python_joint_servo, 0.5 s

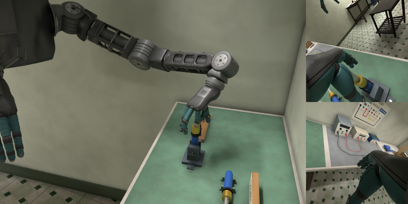R joints 83 33 -75 99 -128 85 -117, 604 -84 286, 0 0 -100, 100 0 0, 96, tips 15 -12 123, 21 106 124, 4 106 125, -13 107 122. L joints 51 42 -18 48 78 -103 -93, 578 470 141, 0 -1 -100, -11 99 -1, 96, tips 11 11 123, 24 -103 125, 6 -102 126, -10 -40 65. Torso joints 367. Base. Camera 1217 -105 633, -76 48 -43, 53 85 0
right.servo_j([1.444, 0.570, -1.304, 1.729, -2.226, 1.491, -2.045])
right.gripper.move(0.096)
right.move_thumb(0.015, -0.012, 0.123)
right.move_index(0.021, 0.106, 0.124)
right.move_middle(0.004, 0.106, 0.125)
right.move_ring(-0.013, 0.107, 0.122)
left.servo_j([0.893, 0.736, -0.309, 0.845, 1.362, -1.795, -1.616])
left.gripper.move(0.096)
left.move_thumb(0.011, 0.011, 0.123)
left.move_index(0.024, -0.103, 0.125)
left.move_middle(0.006, -0.102, 0.126)
left.move_ring(-0.010, -0.040, 0.065)
torso.move(0.367)
base.move(0.000, 0.000, 0.000)

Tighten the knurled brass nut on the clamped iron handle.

right.servo_j([1.446, 0.570, -1.303, 1.730, -2.224, 1.493, -2.045])
left.servo_j([0.927, 0.811, -0.292, 1.046, 1.452, -1.868, -1.386])
left.move_thumb(0.016, 0.013, 0.123)
left.move_index(0.023, -0.106, 0.124)
left.move_middle(0.006, -0.106, 0.125)
torso.move(0.366)
base.move(0.000, 0.000, -0.001)
